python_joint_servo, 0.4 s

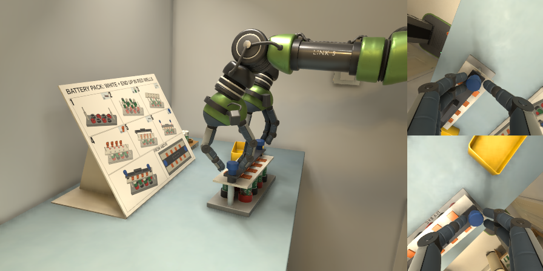R joints -15 31 61 18 -67 143, 649 -46 114, -11 -13 -98, -64 -75 18, 28, tips 0 -23 146, 12 22 147, -12 22 147. L joints -7 30 61 -17 -66 -145, 673 168 113, -16 -7 -98, 90 41 -17, 28, tips 0 23 145, 12 -22 146, -12 -22 146. Torso joints 840. Base. Camera 518 834 348, 30 -92 -25, -94 -32 4
right.servo_j([-0.270, 0.533, 1.059, 0.307, -1.162, 2.489])
right.gripper.move(0.028)
right.move_thumb(0.000, -0.023, 0.146)
right.move_index(0.012, 0.022, 0.147)
right.move_middle(-0.012, 0.022, 0.147)
left.servo_j([-0.117, 0.531, 1.062, -0.289, -1.149, -2.538])
left.gripper.move(0.028)
left.move_thumb(0.000, 0.023, 0.145)
left.move_index(0.012, -0.022, 0.146)
left.move_middle(-0.012, -0.022, 0.146)
torso.move(0.840)
base.move(0.000, 0.000, 0.000)

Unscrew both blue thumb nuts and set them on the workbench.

right.servo_j([-0.256, 0.567, 1.002, 0.450, -1.297, 2.076])
right.gripper.move(0.004)
right.move_thumb(0.000, -0.015, 0.146)
right.move_index(0.012, 0.015, 0.147)
right.move_middle(-0.012, 0.015, 0.147)
left.servo_j([-0.131, 0.558, 1.018, -0.441, -1.285, -2.118])
left.gripper.move(0.018)
left.move_thumb(0.000, 0.018, 0.145)
left.move_index(0.012, -0.017, 0.146)
left.move_middle(-0.012, -0.017, 0.146)
